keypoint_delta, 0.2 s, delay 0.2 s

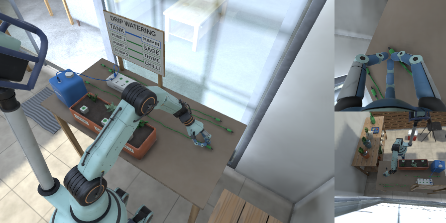R 214 1035 634, 61 70 -37, -60 72 36, 7, tips 0 -13 144, 9 5 142, -9 5 143. Base. Camera 1855, 0 77 64, 100 0 0

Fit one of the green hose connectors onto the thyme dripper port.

R508519494511489496492511507t500494503i508504504m492504504 B500500500
